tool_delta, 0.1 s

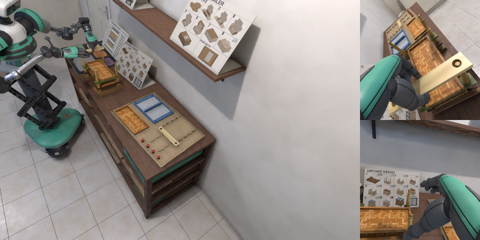R -611 799 1297, 18 77 62, 88 -41 25, 96, tips 15 -12 123, 21 106 124, 4 106 125, -13 107 122, -28 104 102. L -642 914 1604, -2 100 -2, -62 0 78, 19, tips 16 -23 124, 14 -69 126, 6 -45 63, -10 -43 56, -22 -42 51. Base. Camera 1191, 9 72 69, 99 -12 0

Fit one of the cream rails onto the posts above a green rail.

R500500500t500500500i500500500m500500500r500500500l500500500 L500501524500501501485t499488497i502512498m500500500r500500500l501501500 B500500500
